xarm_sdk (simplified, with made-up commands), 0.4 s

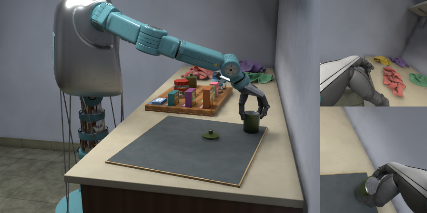R 512 -604 70, 0 0 -100, 100 -2 0, 51, tips 15 13 124, 24 79 125, 6 79 125. L 428 429 218, 71 -41 -57, -50 -87 0, 91, tips 15 6 124, 21 -99 125, 4 -100 125. Base. Camera -186 -1720 484, 28 92 -28, 95 -30 -2
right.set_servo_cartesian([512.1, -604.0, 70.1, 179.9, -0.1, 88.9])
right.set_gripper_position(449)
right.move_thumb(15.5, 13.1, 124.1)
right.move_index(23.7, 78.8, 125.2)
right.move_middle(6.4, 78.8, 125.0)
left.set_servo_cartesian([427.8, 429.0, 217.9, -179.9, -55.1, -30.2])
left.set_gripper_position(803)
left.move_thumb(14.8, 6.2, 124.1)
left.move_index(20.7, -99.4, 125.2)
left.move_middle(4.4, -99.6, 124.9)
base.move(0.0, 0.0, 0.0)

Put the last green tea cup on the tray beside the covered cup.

right.set_servo_cartesian([512.4, -604.2, 99.1, 179.9, -0.1, 88.9])
right.set_gripper_position(317)
right.move_thumb(15.4, 26.8, 123.3)
right.move_index(23.0, 71.8, 125.2)
right.move_middle(6.4, 70.8, 124.1)
left.set_servo_cartesian([427.7, 429.1, 217.9, -179.9, -55.2, -30.2])
left.set_gripper_position(802)
left.move_thumb(14.4, 6.3, 124.0)
left.move_index(20.7, -99.9, 125.1)
left.move_middle(4.4, -100.3, 125.0)
